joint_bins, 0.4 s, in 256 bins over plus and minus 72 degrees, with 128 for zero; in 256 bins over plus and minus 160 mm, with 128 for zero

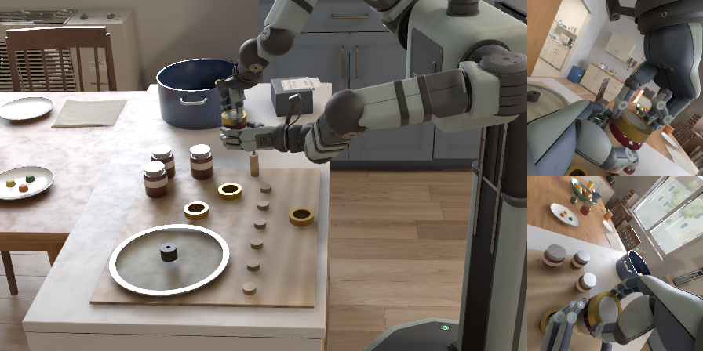R joints 138 -6 19 104 53 -26 69, 498 -238 1018, 2 -1 -100, 20 -98 1, 50, tips 15 8 105, 21 69 105, 6 70 105, -8 36 46. L joints 85 -10 46 87 -35 63 2, 497 -230 984, 31 -94 -14, -95 -31 -1, 51, tips 13 -8 104, 18 -71 105, 4 -72 105, -10 -71 102. Torso joints 772. Base. Camera 847 1395 1792, -21 -84 -49, -96 27 -5

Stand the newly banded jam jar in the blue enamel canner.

124 126 127 119 133 116 135 111 128 128 128 128 128 128 128 128 128 128 128 128 127 127 129 128 129 131 128 113 128 128 128 128 128 128 128 128 128 128 128 128 128 128 128 128
